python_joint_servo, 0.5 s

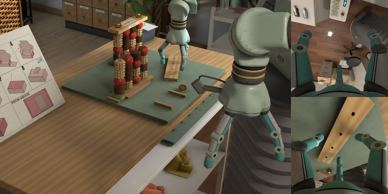R joints 120 108 -129 102 -131 99 -14, 247 -610 50, 0 0 -100, -95 32 1, 90, tips 0 -53 147, 46 26 147, -46 26 147. L joints -23 126 28 114 -87 92 -81, 390 357 310, 0 0 -100, 0 -100 0, 142, tips 0 82 147, 71 -41 147, -71 -41 147. Torso joints 428. Base. Camera 731 1064 826, -19 -86 -48, -98 19 3
right.servo_j([2.100, 1.882, -2.254, 1.781, -2.285, 1.726, -0.241])
right.gripper.move(0.090)
right.move_thumb(0.000, -0.053, 0.147)
right.move_index(0.046, 0.026, 0.147)
right.move_middle(-0.046, 0.026, 0.147)
left.servo_j([-0.394, 2.206, 0.487, 1.998, -1.511, 1.611, -1.406])
left.gripper.move(0.142)
left.move_thumb(0.000, 0.082, 0.147)
left.move_index(0.071, -0.041, 0.147)
left.move_middle(-0.071, -0.041, 0.147)
torso.move(0.428)
base.move(0.000, 0.000, 0.000)

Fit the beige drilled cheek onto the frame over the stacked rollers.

right.servo_j([2.037, 1.847, -2.295, 1.754, -2.212, 1.586, -0.175])
right.gripper.move(0.048)
right.move_thumb(0.000, -0.032, 0.144)
right.move_index(0.023, 0.013, 0.143)
right.move_middle(-0.023, 0.014, 0.143)
left.servo_j([-0.393, 2.207, 0.487, 1.997, -1.509, 1.613, -1.408])
